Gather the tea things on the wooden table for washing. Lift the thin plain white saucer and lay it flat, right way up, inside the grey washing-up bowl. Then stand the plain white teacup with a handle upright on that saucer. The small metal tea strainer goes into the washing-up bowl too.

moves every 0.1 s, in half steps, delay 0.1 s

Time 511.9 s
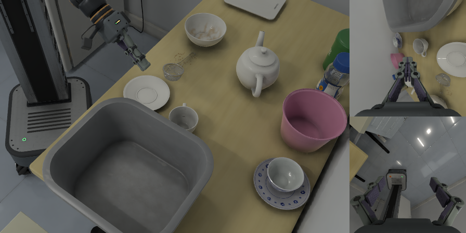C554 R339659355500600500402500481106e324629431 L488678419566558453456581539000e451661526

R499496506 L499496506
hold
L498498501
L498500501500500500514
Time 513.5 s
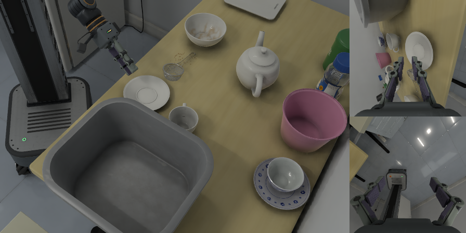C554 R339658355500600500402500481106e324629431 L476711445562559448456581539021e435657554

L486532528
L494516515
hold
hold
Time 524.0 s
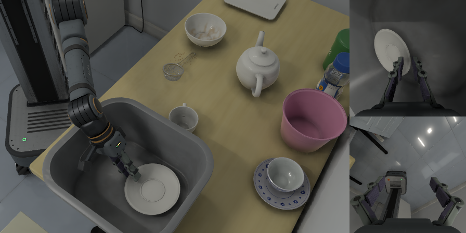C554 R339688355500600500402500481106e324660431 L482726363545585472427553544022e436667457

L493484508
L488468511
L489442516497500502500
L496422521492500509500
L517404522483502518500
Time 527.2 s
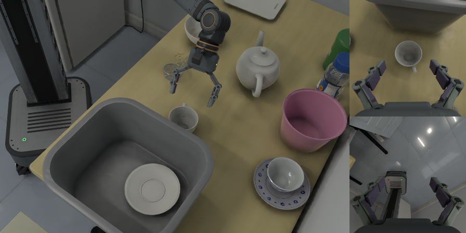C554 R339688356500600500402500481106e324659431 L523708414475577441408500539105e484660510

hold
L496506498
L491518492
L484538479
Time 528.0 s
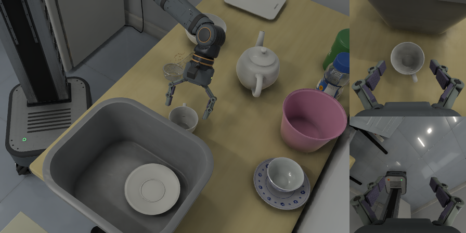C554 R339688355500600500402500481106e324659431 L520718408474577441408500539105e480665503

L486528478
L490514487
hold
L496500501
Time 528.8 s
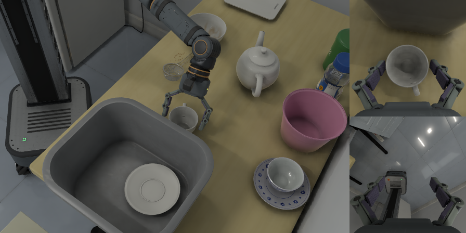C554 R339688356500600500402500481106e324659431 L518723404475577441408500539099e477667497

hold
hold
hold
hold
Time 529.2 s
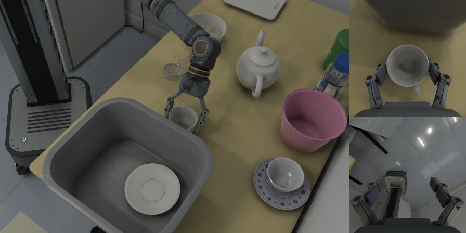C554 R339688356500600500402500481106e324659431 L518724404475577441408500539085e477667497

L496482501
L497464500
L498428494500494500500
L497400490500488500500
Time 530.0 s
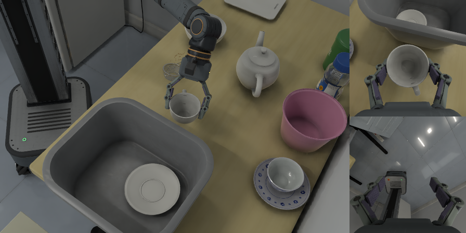C554 R339688356500600500402500481106e324659431 L518701401481577440404499529085e481663501

L483380455500468500500
L474394439500464500500
L460420420500460500500
L446448405500458500500
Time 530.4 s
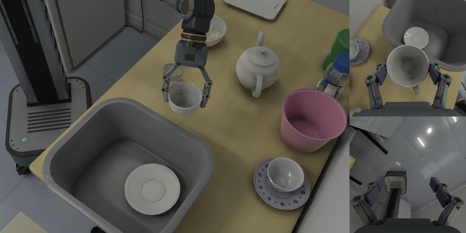C554 R339688356500600500402500481106e324659431 L516682392492578438401498510085e481660498

L437482397499456498500
L432506393500456497500
L432530396500458497500
L433546401500458497500
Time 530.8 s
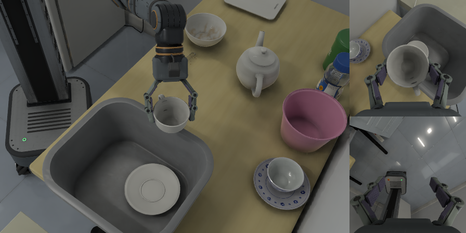C554 R339688355500600500402500481106e324659431 L506679374508578438401499485085e471664481

L438566411499458496500
L448584424498458497500
L462600446498464497500
L475606466496470498500
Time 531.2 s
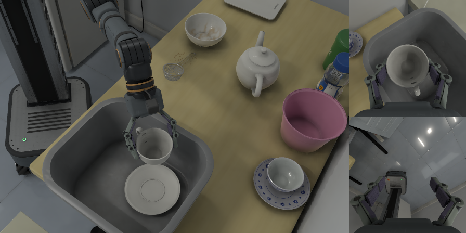C554 R339688355500600500402500481106e324660431 L497691359524578442408500461085e455666467

L488592487496478498500
L494570499496486498500
L496540505499492498500
hold
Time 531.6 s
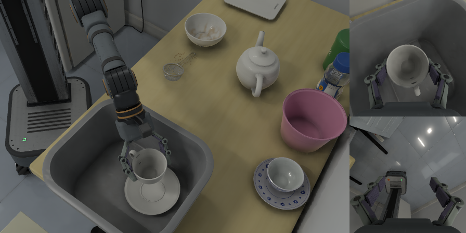C554 R339688355500600500402500481106e324660431 L496706355532577445414500449085e448669464

hold
hold
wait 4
L501496504
hold
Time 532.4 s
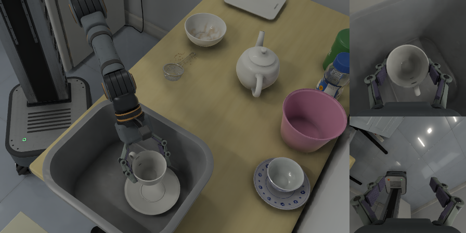C554 R339688355500600500402500481106e324660431 L495707356533577445414500449085e448669464

hold
L498496504
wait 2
L500510497
L504526492
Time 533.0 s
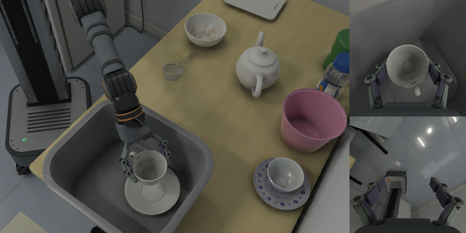C554 R339688355500600500402500481106e324660431 L496708356533577445414500449085e448669464

L506550485
L508564484
L504560489499502498500
L500544497
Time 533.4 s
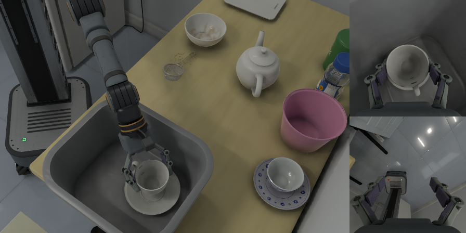C554 R339688355500600500402500481106e324660431 L497716353533577445414500449085e447665460

L498522504
hold
hold
hold
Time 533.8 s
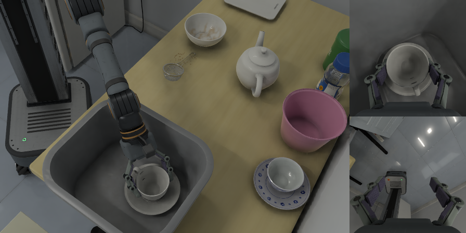C554 R339688356500600500402500481106e324660431 L498721352533576444414500449085e447662458

hold
hold
L496498505500500500520
hold
hold
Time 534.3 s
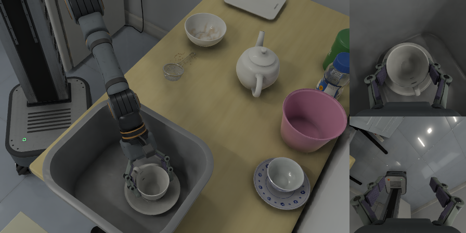C554 R339688355500600500402500481106e324660431 L498721352533577445414500449087e447661458

hold
hold
hold
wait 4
L496494508
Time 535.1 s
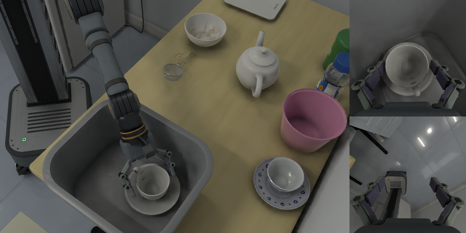C554 R339688355500600500402500481106e324660431 L498721352533577445414500449106e447661458

hold
hold
hold
hold
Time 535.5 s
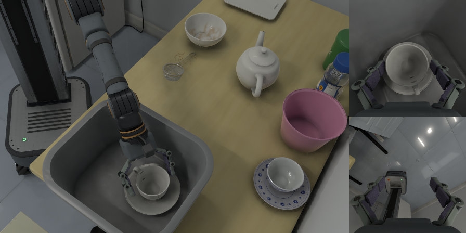C554 R339688355500600500402500481106e324660431 L497721352533577445414500449106e447662458

L498486507
L496472511
L490452517
L487436522
L487438522
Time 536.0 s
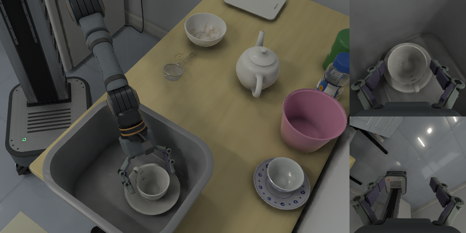C554 R339688355500600500402500481106e324660431 L497718353533577445414500449106e447665461

L489450516
L494472509
hold
L498496504
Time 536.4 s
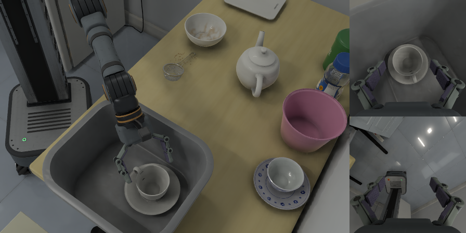C554 R339688356500600500402500481106e324659431 L495709356533576444414500449106e447670464

hold
hold
hold
hold
L498498501
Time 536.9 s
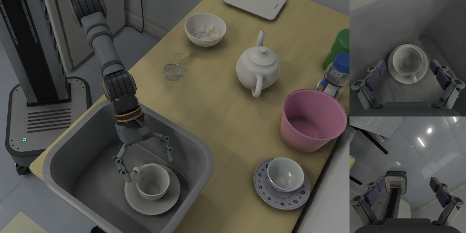C554 R339688355500600500402500481106e324660431 L495709356533577445414500449106e448670464

L499498498
hold
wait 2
R498496504
R498488504e500484497 L500486503e500482493
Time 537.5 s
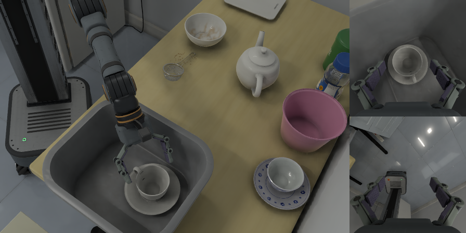C554 R339688355500600500402500481106e324660431 L495709356533577445414500449106e447669464

R498472504e500468497 L500470503e500466493
R498452501e500450497 L500450503e501450494
R498438504e501438494 L498438504e501442494
R498434504e501436494 L498434504e501440494
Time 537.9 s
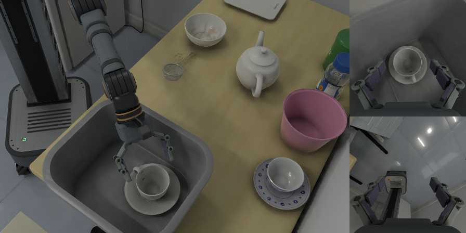C554 R339685355500600500402500481106e324656431 L496705355533577445414500449106e448666464

R498440504e501438494 L498438504e500440493
R498454501e500444497 L498452504e498442494
R498474501e500460500 L497470502e498456494
L497488502
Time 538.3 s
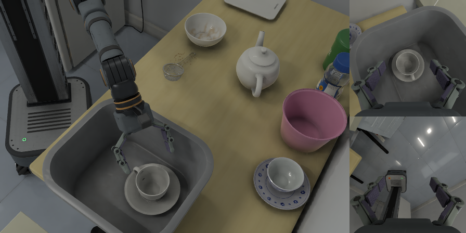C554 R339674355500600500402500481106e324645431 L496694356533577445414500449106e448655464

hold
hold
hold
hold
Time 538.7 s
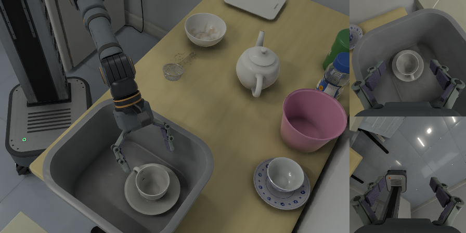C554 R339674355500600500402500481106e324645431 L495694355533577445414500449106e447654464

R498496504 L504486515503502498500
L510476530508504494500
L519460556519508488500
L529452578525512484497
L535450596534516482500
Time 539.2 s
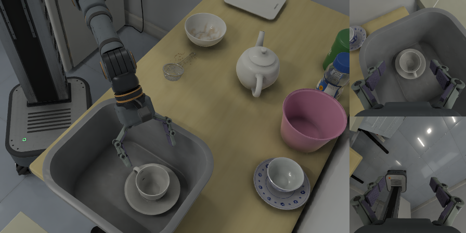C554 R338673355500600500402500481106e324645431 L497691359534578447413505451106e449656466

L536458608537518482493
L534468612539520485500
L531480614540522487495
L530490616541522491500
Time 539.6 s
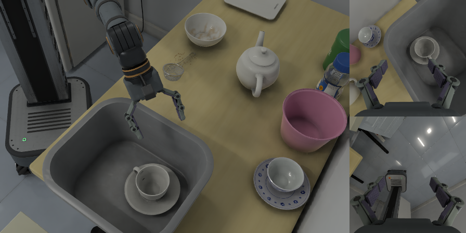C554 R339673356500600500402500481106e324644431 L502684376537583459410522463099e455659473

L527500615542524493494
L526510614543524497500
L523516613542524499493
L522524612541522501500
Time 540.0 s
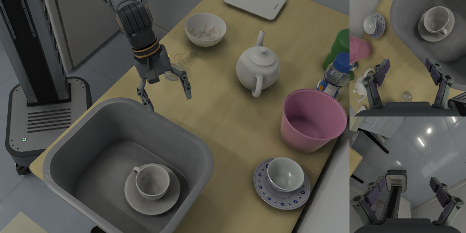C554 R339673355500600500402500481106e324644431 L507684395537589474407533482089e462660483

L520528610541522501492
L519532608542522503500
L518536610542524503492
L516538608542524506500
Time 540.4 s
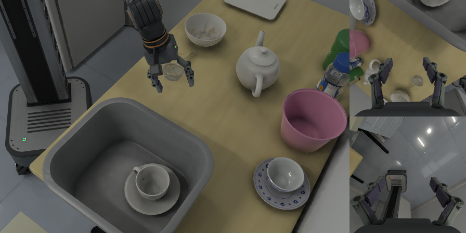C554 R339673356500600500402500481106e324644431 L511688413534594491406534503077e469660493

L516542608542524506493
L516542608540522507500
L515544609540522507492
L514542608540522507500
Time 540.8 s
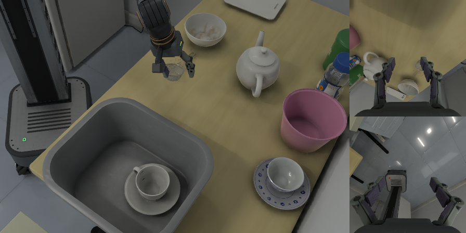C554 R339673356500600500402500481106e324644431 L514696431531595509407528524065e473658503

L514542608542524506492
L515542609542524506500
L515542609539522505493
L515540609539522505500
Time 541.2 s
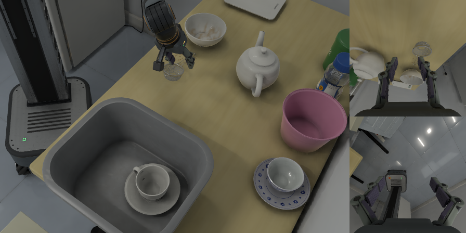C554 R339673356500600500402500481106e324644431 L516704449530592527411517542052e476657512

L516538604536520505496
L512530586530518503500
L508518564521512502500
L502508536
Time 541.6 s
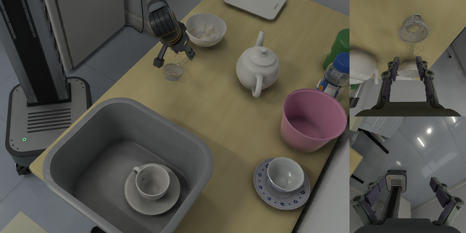C554 R339673356500600500402500481106e324644431 L519711466531585542417503555044e477655520

L499500516506504501500
hold
hold
hold
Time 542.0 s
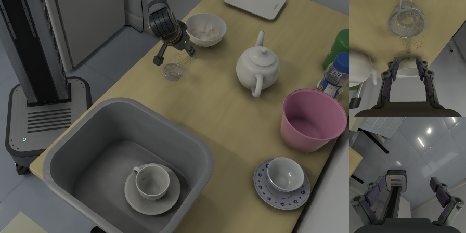C554 R339673356500600500402500481106e324644431 L520712470533583545419500558044e478654522

L496514505500498500497
L498532507
L497558510500496500492
L499572508499498498491
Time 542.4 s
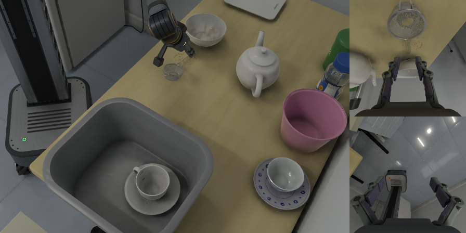C554 R339673356500600500402500481106e324644431 L519714471532583546418500558041e477656522

L500568510499498498500
L499552508
L499528506
L498512504
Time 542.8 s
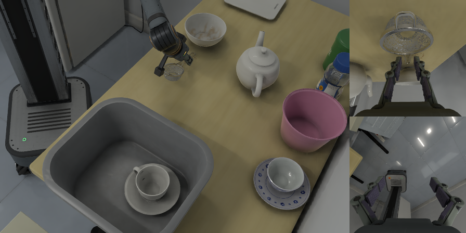C554 R339673355500600500402500481106e324644431 L520727472531583546417500556032e471662519

hold
L497498502500500500477
hold
hold
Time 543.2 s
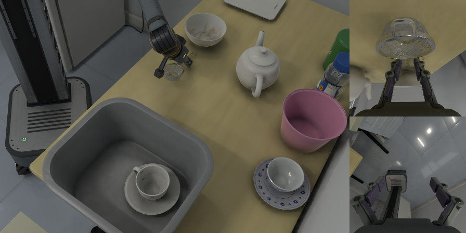C554 R339673356500600500402500481106e324644431 L520728472532583546418500557032e471662519

hold
hold
hold
hold
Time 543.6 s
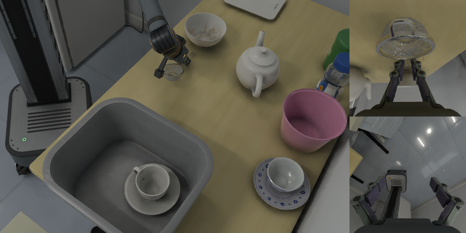C554 R339673356500600500402500481106e324644431 L520728472532583546418500557017e471662519

hold
L498480501
L498464497497496500500
L500446483493484498500
L500440467488472497500
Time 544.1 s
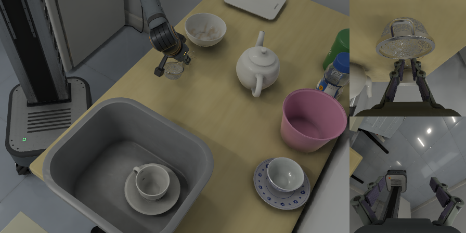C554 R339673355500600500402500481106e324644431 L520724471531583546417501556017e472661520

L502442456482462496500
L500450450482460496500
L500458450479458496500
L500460450481458494500
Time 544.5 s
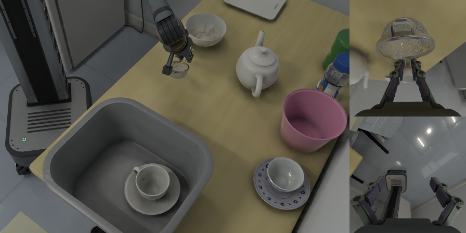C554 R339673355500600500402500481106e324644431 L520716464524587544407507537017e475658515

L500460450479456496500
L498460451479456496500
L498462451479456496500
L498462451480458493500
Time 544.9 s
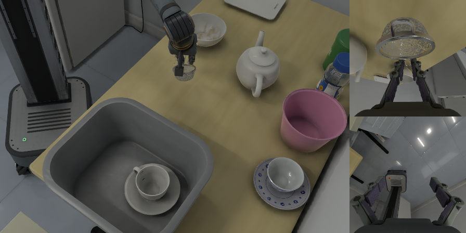C554 R339673355500600500402500481106e324644431 L521709455515591538401512510017e476657508

L498462451481458494500
L497460450481458494500
L497460450479456496500
L495460446479456496500
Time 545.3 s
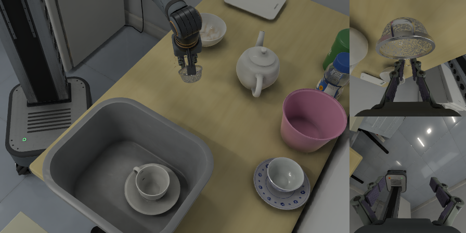C554 R339673355500600500402500481106e324644431 L521703445509595530403515480017e476654500

L493460445479456496500
L489458443482456496500
L485456441482456496500
L482454436482456496500
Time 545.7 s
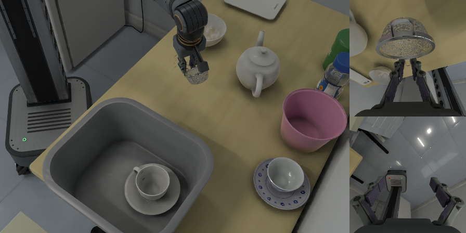C554 R339673356500600500402500481106e324644431 L520697436505598522411514457017e476652495

L478454434482456496500
L474452429483456498500
L467452427483456498500
L464450422484454499500
